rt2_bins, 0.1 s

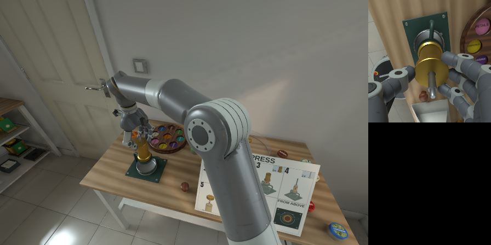R 485 450 214, 1 -3 -100, 95 -32 2, 52, tips 0 -35 176, 30 27 176, 0 40 179, -30 27 177. Base. Camera 25 169 723, 77 12 -62, 15 -99 0

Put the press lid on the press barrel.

0 129 129 128 128 128 88 192 128 128 128 128 128 128 128 128 128 128 128 128 128 128 128
